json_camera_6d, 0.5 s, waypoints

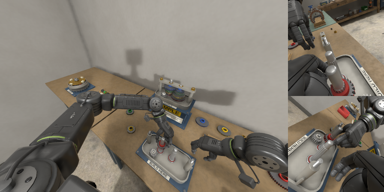R 237 247 405, 1 78 62, -73 -42 54, 30, tips 13 18 105, 20 61 105, 6 61 105, -9 34 55, -18 33 49. L 93 235 475, -21 93 31, -85 -33 42, 25, tips 14 -12 105, 13 -62 105, 5 -38 53, -8 -36 47, -18 -35 43. Base. Camera 577, 0 -79 -62
{"right": {"position": [0.237, 0.247, 0.405], "rotation": [-0.679, 0.460, -0.572, -0.734, -0.417, 0.535], "gripper": 0.030, "thumb": [0.013, 0.018, 0.105], "index": [0.020, 0.061, 0.105], "middle": [0.006, 0.061, 0.105], "ring": [-0.009, 0.034, 0.055], "little": [-0.018, 0.033, 0.049]}, "left": {"position": [0.093, 0.235, 0.475], "rotation": [-0.491, 0.173, -0.854, -0.846, -0.329, 0.420], "gripper": 0.025, "thumb": [0.014, -0.012, 0.105], "index": [0.013, -0.062, 0.105], "middle": [0.005, -0.038, 0.053], "ring": [-0.008, -0.036, 0.047], "little": [-0.018, -0.035, 0.043]}, "base": [0.000, 0.000, 0.000]}

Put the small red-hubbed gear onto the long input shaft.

{"right": {"position": [0.237, 0.247, 0.405], "rotation": [-0.679, 0.460, -0.572, -0.734, -0.417, 0.536], "gripper": 0.030, "thumb": [0.013, 0.017, 0.105], "index": [0.020, 0.061, 0.105], "middle": [0.006, 0.061, 0.105], "ring": [-0.009, 0.034, 0.055], "little": [-0.018, 0.034, 0.050]}, "left": {"position": [0.093, 0.271, 0.504], "rotation": [-0.490, 0.176, -0.854, -0.847, -0.329, 0.419], "gripper": 0.010, "thumb": [0.015, -0.029, 0.102], "index": [0.015, -0.046, 0.101], "middle": [0.005, -0.038, 0.053], "ring": [-0.009, -0.036, 0.047], "little": [-0.018, -0.035, 0.043]}, "base": [0.000, 0.000, 0.000]}
